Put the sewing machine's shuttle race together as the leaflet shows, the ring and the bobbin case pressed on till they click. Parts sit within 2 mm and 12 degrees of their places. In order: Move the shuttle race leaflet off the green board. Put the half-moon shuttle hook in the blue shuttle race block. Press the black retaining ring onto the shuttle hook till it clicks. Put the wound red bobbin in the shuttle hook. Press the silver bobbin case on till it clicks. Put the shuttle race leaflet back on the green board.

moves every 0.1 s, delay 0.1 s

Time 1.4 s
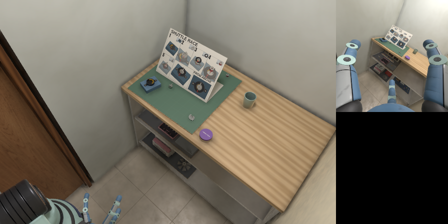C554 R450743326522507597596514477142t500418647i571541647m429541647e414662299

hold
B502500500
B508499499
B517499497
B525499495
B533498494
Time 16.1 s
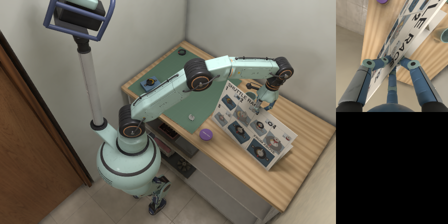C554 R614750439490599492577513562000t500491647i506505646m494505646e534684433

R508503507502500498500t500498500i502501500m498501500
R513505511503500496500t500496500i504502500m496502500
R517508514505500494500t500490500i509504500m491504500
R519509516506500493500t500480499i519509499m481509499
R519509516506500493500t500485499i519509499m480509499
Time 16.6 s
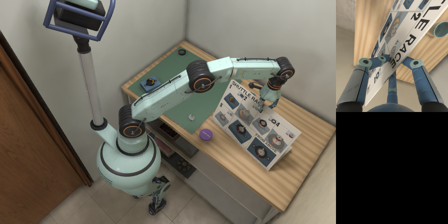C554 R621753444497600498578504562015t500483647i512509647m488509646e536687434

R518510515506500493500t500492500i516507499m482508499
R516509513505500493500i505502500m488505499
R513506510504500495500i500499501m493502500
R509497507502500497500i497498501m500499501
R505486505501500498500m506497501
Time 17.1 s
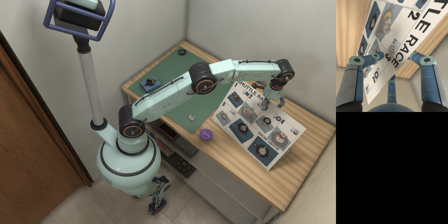C554 R630756452507600506578491562049t500471647i527515647m467518646e539692435

R502474505501501499500m508497501
R499469506504502500500
R487478506513504500500
R473489506522507499500
R462497505529508499500
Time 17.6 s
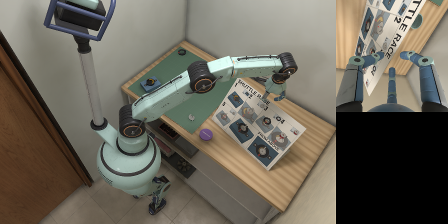C554 R627745455509598519581482556043t500471647i525515647m474515647e537688433

R458504505533508500500
R455510506534509502500
R452514506533509503500
R448517507526509505500
R445520508518510508500
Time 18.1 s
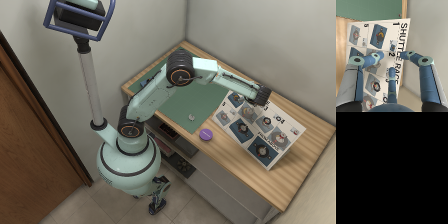C554 R600749460516570570589459520042t500471647i525515647m475515646e513665424

R443524509511509510500
R443526509505509511500
R443529510501509512500
R446530510499508512500
R449532509492509512500
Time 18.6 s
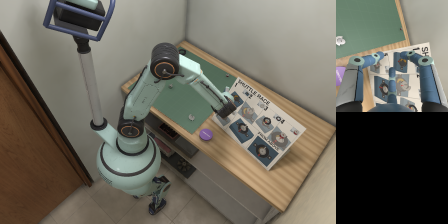C554 R573762466517565574596473501042t500471647i525515647m475515646e502659425

R452533509482509514500
R459531509476508513500
R468527507475507511500
R475525505475507510500
R481522505477507508500
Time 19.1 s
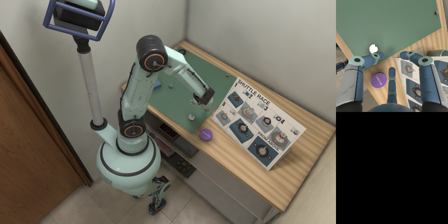C554 R549780469509592539599495489042t500471647i525515647m475515646e490656432

R484523505479506507500
R486524504480506506500
R489526503481506505500
R492525503485506503500
R494522502490505502500
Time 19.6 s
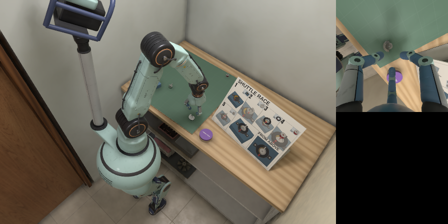C554 R542794471501600505598500479042t500471647i525515647m475515646e497661443

R497517501495503501500
R498511499498502501500
hold
R500501500
hold
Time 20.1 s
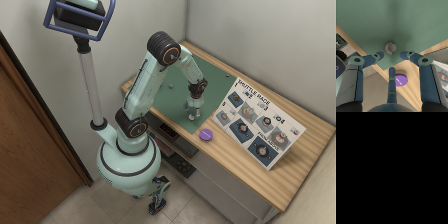C554 R541799471500600500597500476042t500471647i525515647m475515646e501663446

hold
R499505502t500503500i498499500m502499500
R498511504t500509500i493496500m507495500
R498516505t500504499i495497499m505497499
R499520504500499499500t500504500i496498500m503498500
R500519502t500505500i496497500m504498500
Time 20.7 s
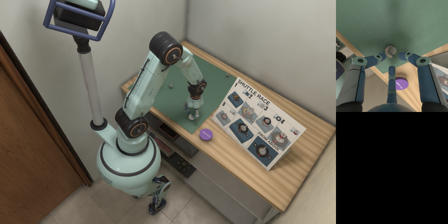C554 R541803472499600500597500476031t500477647i521512647m479512646e503665449

R500515500500500500500t500504500i496498500
R500510499t500504500i496498500m504498500
R500506500t500503499i496498499m503498499
Rt500505498i494497497m505497497
Rt500500501i500500501m501499500
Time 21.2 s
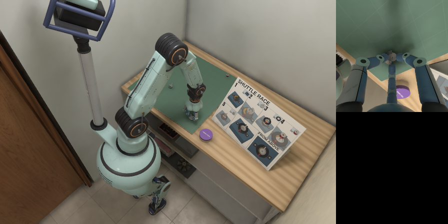C554 R541811473500600500597500477019t500483646i515509646m484509646e508670453

Rt500498501i501501501
Rt500498501
Rt500505500i496498500m503498501
Rt500505500
Rt500505500i496497500m504498500
Rt500505500i496497500m505497500
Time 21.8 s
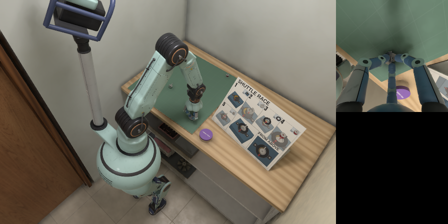C554 R541811473500600500597500477013t500486647i512507647m487508647e508670452

Rt500505500i496497500m505497500
Rt500505500i495497500m505497500
Rt500505500i495497500m505497500
Rt500501499i499499499m502499499
Rt500504497i495497496m506497496
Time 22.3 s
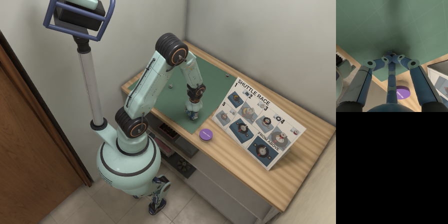C554 R541811473500600500597500477001t500492647i507504647m492505648e508670452

Ri494497496m507496495
R500499500m506497496
R500493500i495498497
R498486501500499500500m505497497
R491481509501498500500
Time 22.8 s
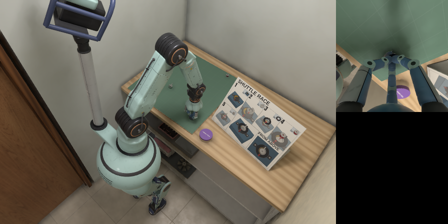C554 R541809473500600500597500477000t500492646i507504646m493504646e507669452

R482478518501497501500
R472479528501496501500
R465484534502495501500
R461488537502495502500
R461491537502496502500
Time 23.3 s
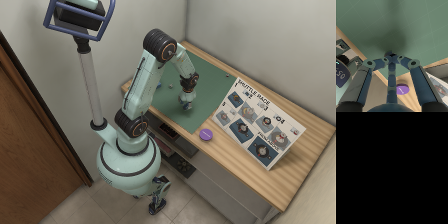C554 R529799484499600502599501483000t500492646i507504646m493504646e495663451

R461493539503496502500
R460494540503496502500
R459495539503496502500
R460497539503495502500
R460498539503495502500
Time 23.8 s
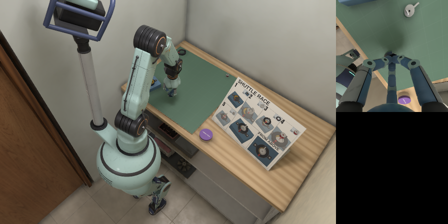C554 R507795505497600505600503491000t500492646i507504646m493504646e486662456

R460499540503496502500
R460500539503496502500
R461501538503496502500
R467502533503496502500
R475502526502496501500
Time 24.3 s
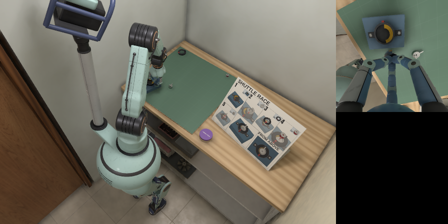C554 R486795527494599509600506499000t500492646i507504646m493504646e479665466

R482503518502497501500
R489503511502498501500
R495502505
R498501502501499500500
hold
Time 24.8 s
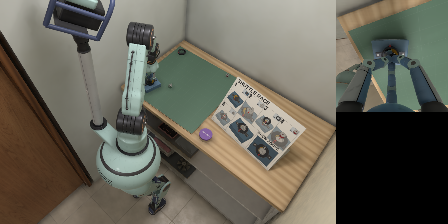C554 R477796536493599512600507504000t500492646i507504646m493504646e477668471

hold
hold
R500505498498501503500
R499510497496502505500
R499510498497502505500
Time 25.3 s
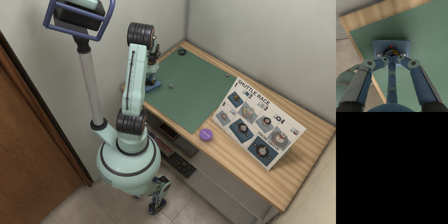C554 R477797535490599510599510504000t500492646i507504646m493504646e477669472

R500506499500501503500
R501503499
R501502498
R501501498t500504498i496497498m505496497
R501500498500500499500
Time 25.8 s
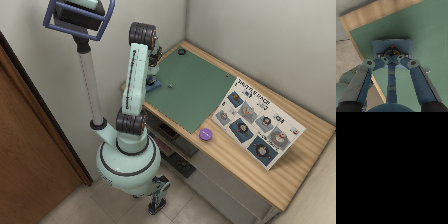C554 R477800534487599509599513502000t500492646i507504646m493504646e478671474

R500501499496500497500
R499502501492500495500
R498504503491500494500
R498504503492500495500
R499503502495500496500
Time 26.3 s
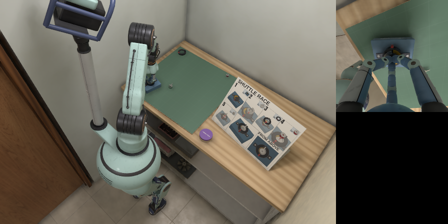C554 R477801535494600499600506501000t500492646i507503646m493504646e477673477

R500503501
R500502501499500499500
hold
hold
hold
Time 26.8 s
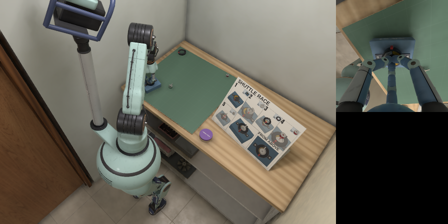C554 R477802535497600495600504501001t500492647i508503647m492504647e476675480

Rt500502499i498499499m502498499
Rt500501500i500500501m501500500
Rt500498500i502501500m498501500
Rt500496500i504502500m496502500
Rt500492499i507504499m493504499
Rt500493500i506504500m494504500
Rt500494500i505504500
Rt500496501i504503501
R500500500i504503502m498502501
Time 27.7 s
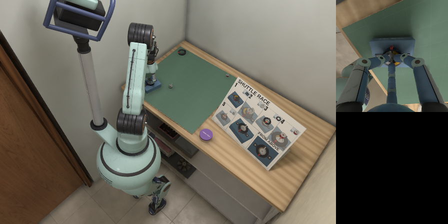C554 R477802535496600495600504501014t500484646i513507645m486507646e476675480

Rt500500501
R500497500500499500500i504503502
R500491500501498501500t500501500
R502486503504494502500i501501501
R505487506510489504500i499499500m501500500
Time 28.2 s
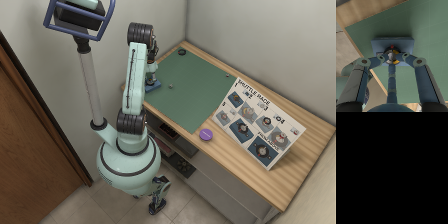C554 R477799535496600496600505504020t500483647i517510647m485509647e476674479

R508490510516485507500i498499499
R510492512520485508500
R510494513520487506500
R510495514519488505500
R510497513517489504500
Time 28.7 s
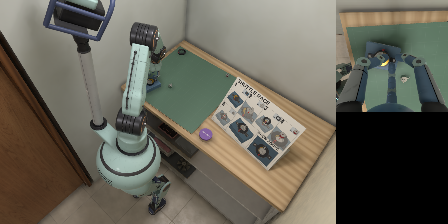C554 R481794542483595525595509531018t500483647i515509646m486509647e480669471

R510497513517490503500
R510498514517490502500
R511498516518490501500
R513497520520488500500
R517497525522486498500
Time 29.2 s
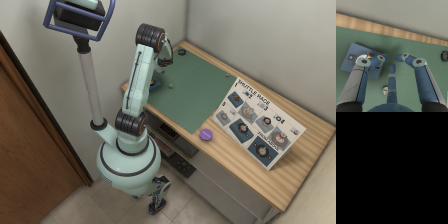C554 R486793550472582549587500550018t500483647i515509646m486509647e487670471

R522498532524484495500
R526497540523483491500
R529497545520481486500
R530499548516480482500
R530500549513480480500
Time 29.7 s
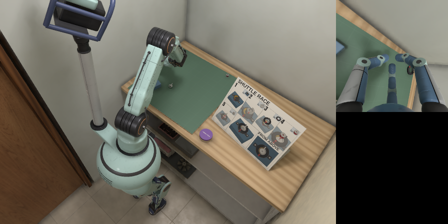C554 R500791571465565567563464568018t500483647i515509646m486509647e497681479

R531500549512480480500
R531501549511481478500
R530502548510483474500
R527503546508484470500
R524504542506486467500
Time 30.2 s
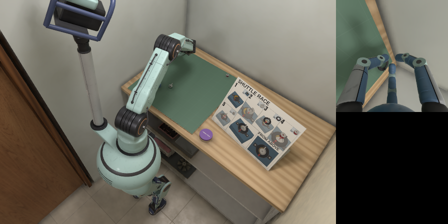C554 R517792597468567567515434573018t500483647i515509646m486509647e503699490

R523505540504488464500
R520505536502491464500
R517506533500492463500
R514507529499492464500
R510507523499493469500
